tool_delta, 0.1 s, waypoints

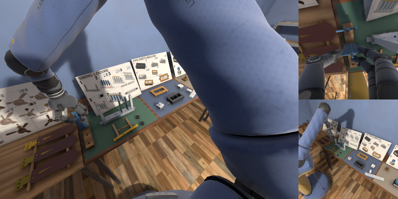R -417 465 352, 0 100 0, 93 0 37, 32, tips 0 -28 176, 15 36 179, -15 18 175. Base. Camera 589, 0 66 75, 100 0 0

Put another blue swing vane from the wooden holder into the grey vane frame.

R500500485499500501489t500503500i500488498m500506502 B500501500
